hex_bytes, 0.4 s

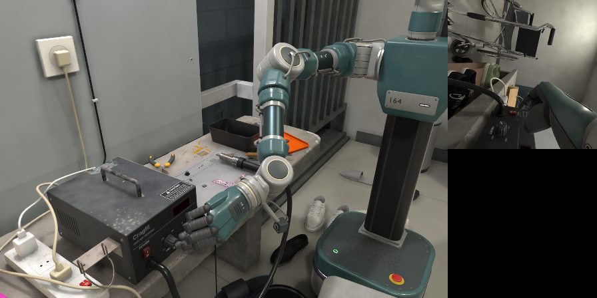R -86 429 484, -90 43 3, -12 -19 -97, 5, tips 15 33 124, 16 61 125, 6 43 74, -10 40 66, -22 39 60. Camera 517, -1 44 90, 100 2 0

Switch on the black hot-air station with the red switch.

8079BC99C7E67E07F0F3D800800800800800800800800800800800800800800800
